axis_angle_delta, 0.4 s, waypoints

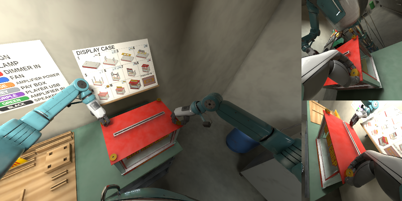R 441 -157 290, 0 -1 -100, 40 92 -1, 22, tips 13 27 124, 21 65 125, 4 63 125. L 441 266 292, 0 -1 -100, 57 82 -1, 22, tips 16 -26 124, 21 -64 126, 4 -61 125. Base. Head 0 45. Camera 97 -1 805, 71 0 -70, 0 -100 0

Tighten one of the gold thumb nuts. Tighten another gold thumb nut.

right position: 0.0 0.1 0.0; rotation: 0.01 -0.01 -1.00 49.5; gripper: 0.6; thumb: 0.6 1.5 -0.4; index: -0.1 -1.0 -0.3; middle: 0.0 -0.5 -0.2
left position: 0.0 0.2 0.1; rotation: 0.89 -0.40 0.19 0.6; gripper: 0.7; thumb: -0.5 -1.3 -0.4; index: 0.0 1.1 -0.4; middle: 0.0 0.5 -0.2
base: 0.0 0.1 0.0
head: 0.1 0.0
